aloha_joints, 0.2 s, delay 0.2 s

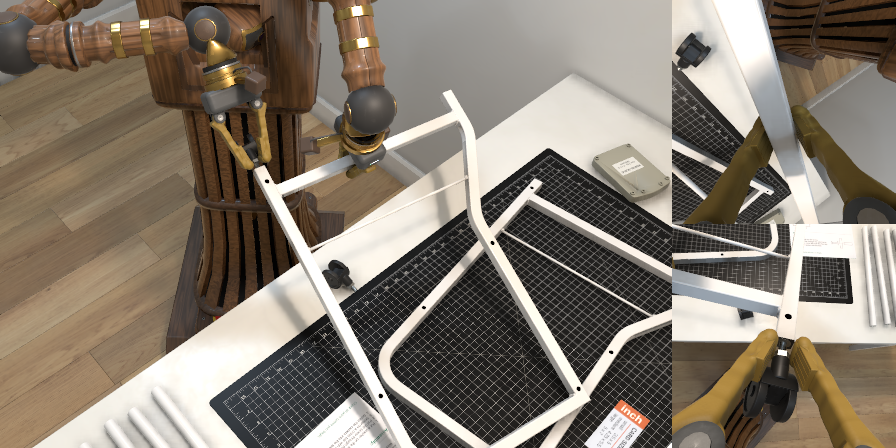R joints 99 13 95 113 64 77 72, 436 92 1021, 51 36 -78, 54 -84 -3, 14. L joints 144 -7 -12 101 17 -69 106, 395 247 977, -39 -12 -91, -75 -53 39, 13. Torso joints 350. Camera 1299 253 1878, -65 -2 -76, -5 100 1
[2.517, -0.119, -0.209, 1.758, 0.298, -1.209, 1.843, 0.13, 1.727, 0.220, 1.653, 1.972, 1.116, 1.353, 1.250, 0.14, 0.350]

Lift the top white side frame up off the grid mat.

[2.519, -0.120, -0.212, 1.754, 0.300, -1.217, 1.850, 0.00, 1.463, 0.416, 1.824, 2.046, 1.087, 1.082, 1.667, 0.09, 0.350]
